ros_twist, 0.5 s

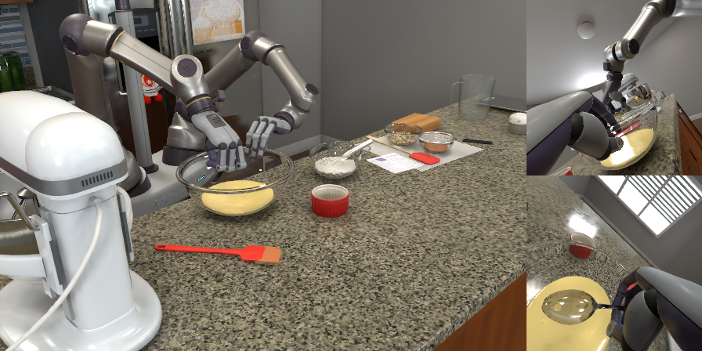R 527 -306 96, -5 -6 -100, 96 -27 -3, 0, tips 18 42 113, 23 53 113, 6 31 99, -10 29 100. L 498 -138 85, -2 -77 -63, -15 63 -76, 4, tips 17 -43 137, 24 -67 138, 6 -59 138, -13 -67 134. Camera 1148 -1169 542, -47 79 -39, 87 50 -4

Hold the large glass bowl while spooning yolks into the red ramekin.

right_twist: {linear: {x: 0.001, y: 0.000, z: 0.012}, angular: {x: 0.07, y: 0.02, z: 0.00}}
right_gripper: {position: 0.000}
right_thumb: {thumb_x: 0.000, thumb_y: 0.000, thumb_z: 0.000}
right_index: {index_x: 0.000, index_y: 0.000, index_z: 0.000}
right_middle: {middle_x: 0.000, middle_y: 0.000, middle_z: 0.000}
right_ring: {ring_x: 0.000, ring_y: 0.000, ring_z: 0.000}
left_twist: {linear: {x: 0.000, y: 0.000, z: 0.000}, angular: {x: 0.00, y: 0.00, z: 0.00}}
left_gripper: {position: 0.000}
left_thumb: {thumb_x: 0.000, thumb_y: 0.000, thumb_z: 0.000}
left_index: {index_x: 0.000, index_y: 0.000, index_z: 0.000}
left_middle: {middle_x: 0.000, middle_y: 0.000, middle_z: 0.000}
left_ring: {ring_x: 0.000, ring_y: 0.000, ring_z: 0.000}
